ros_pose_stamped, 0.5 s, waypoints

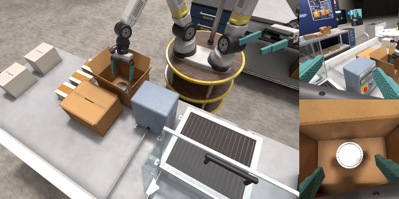R 548 -349 151, 36 3 -93, 10 -100 0, 110. L 407 235 477, 73 -66 -18, -67 -65 -35, 110. Camera 1069 177 928, -47 -31 -83, -50 87 -4
right_pose: {position: {x: 0.5480, y: -0.3489, z: 0.1510}, orientation: {x: -0.982, y: -0.047, z: -0.184, w: 0.009}}
right_gripper: {position: 0.1100}
left_pose: {position: {x: 0.4068, y: 0.2347, z: 0.4769}, orientation: {x: 0.655, y: -0.399, z: 0.630, w: 0.120}}
left_gripper: {position: 0.1100}

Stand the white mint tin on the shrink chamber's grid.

right_pose: {position: {x: 0.5756, y: -0.3474, z: 0.0669}, orientation: {x: -0.982, y: -0.047, z: -0.183, w: 0.008}}
left_pose: {position: {x: 0.4068, y: 0.2347, z: 0.4768}, orientation: {x: 0.655, y: -0.399, z: 0.630, w: 0.120}}
